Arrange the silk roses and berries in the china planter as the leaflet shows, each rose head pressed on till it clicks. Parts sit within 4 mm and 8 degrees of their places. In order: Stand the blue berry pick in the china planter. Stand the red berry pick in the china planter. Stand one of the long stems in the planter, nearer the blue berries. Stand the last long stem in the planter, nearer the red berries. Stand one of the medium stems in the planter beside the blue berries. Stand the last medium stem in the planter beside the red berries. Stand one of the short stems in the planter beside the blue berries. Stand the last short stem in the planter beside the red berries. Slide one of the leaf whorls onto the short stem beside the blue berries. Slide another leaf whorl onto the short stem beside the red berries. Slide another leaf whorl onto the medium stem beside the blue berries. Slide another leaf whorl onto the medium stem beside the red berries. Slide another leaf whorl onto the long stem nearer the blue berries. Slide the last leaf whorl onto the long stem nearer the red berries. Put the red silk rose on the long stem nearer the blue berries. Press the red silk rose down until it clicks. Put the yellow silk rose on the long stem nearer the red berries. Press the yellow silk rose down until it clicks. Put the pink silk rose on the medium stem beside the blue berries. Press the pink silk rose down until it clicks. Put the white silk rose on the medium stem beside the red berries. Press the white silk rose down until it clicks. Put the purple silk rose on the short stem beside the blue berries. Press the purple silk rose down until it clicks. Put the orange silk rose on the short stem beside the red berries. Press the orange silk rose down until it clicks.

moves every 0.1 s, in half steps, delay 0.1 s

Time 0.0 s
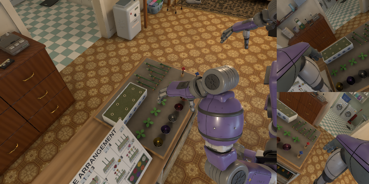C552 R614649444500600500414500552096t515488623i521606624m504606625r487607622e700639428 L529638348500600500586500448096t515512623i521394624m504394625r487393622e559648290

hold
E507510
E524533
E542558
E552571
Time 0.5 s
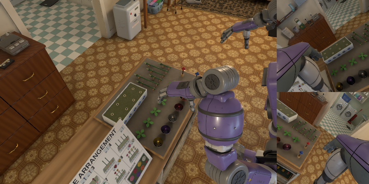C552 R614649444500600500414500552096t515488623i521606624m504606625r487607622e700639428 L529638348500600500586500448096t515512623i521394624m504394625r487393622e559648290

E545563
hold
hold
hold
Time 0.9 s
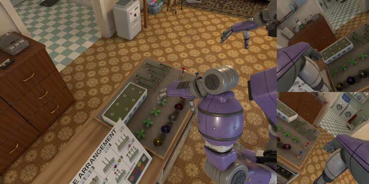C552 R614649444500600500414500552096t515488623i521606624m504606625r487607622e700639428 L529638348500600500586500448096t515512623i521394624m504394625r487393622e559648290

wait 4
Rm500499500
Ri498500500m500488501r500494501
Ri496500500m500457488r500467498
Ri495500500m502442464r502438474
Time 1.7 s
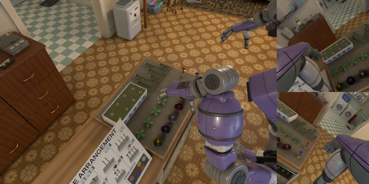C552 R614649444500600500414500552096t515488623i521606624m504604626r487606622e700639428 L529638348500600500586500448096t515512623i521394624m504394625r487393622e559648290

Rm502455454r502444453
Ri498500500m502479464r504468449
Rr502492471
Rm500498493
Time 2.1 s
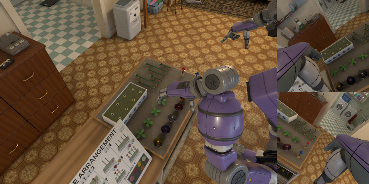C552 R614649444500600500414500552072t515488623i516604624m506545580r490541574e700639428 L529638348500600500586500448096t515512623i521394624m504394625r487393622e559648290

Rm500499495r500500495
R500498500 L500496500
R502488499e502490499 L502488499e502488499
R503474497e504474499 L504474499e504476499
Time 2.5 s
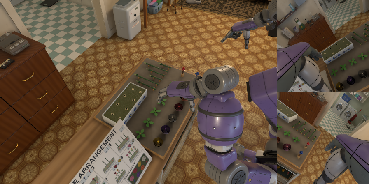C552 R614649444500600500414500552072t515488623i516605624m506544574r490540566e700638428 L529637348500600500586500448096t515512623i521394624m504394625r487393622e560647291

R503462497e507460496 L503462497e506464498
R502454499501500502500e505452495 L501454498501500502500e509458502
R500446500e502448491 L500446500e511452509
R500446500e500448492 L502446501e511452509
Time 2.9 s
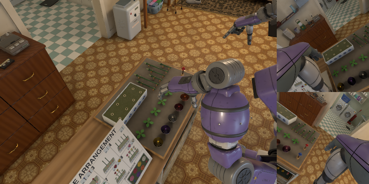C552 R615640443499600500414499552072t515488623i516605624m506543574r490540566e701628427 L530628347499600500586501448096t515512623i521394624m504394625r487393622e562638291

R500454500e500452494 L500454500e508456506
R500460500e501456498 L500458500e507460504
R500458500e501456496 L500458500e507460504
R500460500e501456496 L500462500e507460502
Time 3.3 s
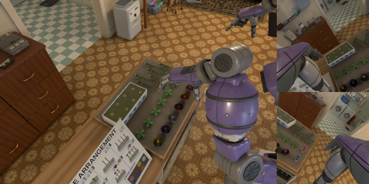C552 R615631443499600500414499552072t515488623i516605624m506543574r490540566e701620426 L530619347499600500586501448096t515512623i521394624m504394625r487393622e563631292

R500464500e503458497 L500464500e504464501
R498462501e501458498 L498460501e505462505
R499458502e499456496 L498458501e508458506
R501460502e499458496 L498460501e507462504
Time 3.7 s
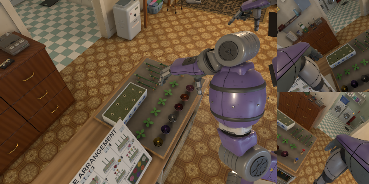C552 R615622443499600500414499552072t515488623i516605624m506543574r490540566e701611425 L530611347499600500586501448096t515512623i521394624m504394625r487393622e564623293

R500460500e499458496 L498462501e505462505
R498462501e499458498 L499462502e505462505
R498462501e498458499 L499460502e505460505
R498462501e499458498 L498462501e505462503
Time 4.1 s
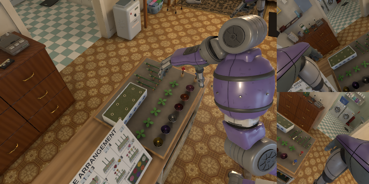C552 R615613443499600500414499552072t515488623i516605624m506543574r490540566e701600424 L530601348499600500586501448096t515512623i521394624m504394625r487393622e566612295

R498472501499500498500e500464500 L498472501499500498500e500470500
R498482501e501476502 L498484501e498480499
R499496502 L499496502
hold
